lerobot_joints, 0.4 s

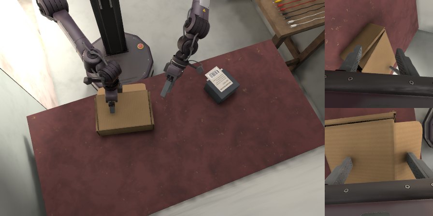R joints 34 -4 -24 57 -20 -88 140, 599 -63 930, 9 -13 -99, -99 12 -11, 104. L joints 44 45 -59 78 -34 -4 144, 644 167 991, 54 -52 -67, 49 -46 74, 64. Torso joints 895. Base. Camera 1054 10 1975, -33 12 -94, 25 97 3
{"right_j1.pos": 34.5, "right_j2.pos": -4.5, "right_j3.pos": -24.2, "right_j4.pos": 56.6, "right_j5.pos": -20.2, "right_j6.pos": -87.7, "right_j7.pos": 140.4, "right_grip.pos": 94, "left_j1.pos": 43.9, "left_j2.pos": 45.5, "left_j3.pos": -59.3, "left_j4.pos": 78.3, "left_j5.pos": -34.0, "left_j6.pos": -3.8, "left_j7.pos": 144.5, "left_grip.pos": 58, "t1.pos": 894.7, "forward.pos": 0.0, "left.pos": 0.0, "turn_left.pos": 0.0}

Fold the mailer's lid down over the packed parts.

{"right_j1.pos": 32.2, "right_j2.pos": -2.8, "right_j3.pos": -25.8, "right_j4.pos": 64.2, "right_j5.pos": -19.8, "right_j6.pos": -89.5, "right_j7.pos": 141.4, "right_grip.pos": 94, "left_j1.pos": 43.9, "left_j2.pos": 45.4, "left_j3.pos": -59.4, "left_j4.pos": 78.2, "left_j5.pos": -34.0, "left_j6.pos": -3.8, "left_j7.pos": 144.4, "left_grip.pos": 58, "t1.pos": 895.0, "forward.pos": 0.0, "left.pos": -0.1, "turn_left.pos": 0.0}
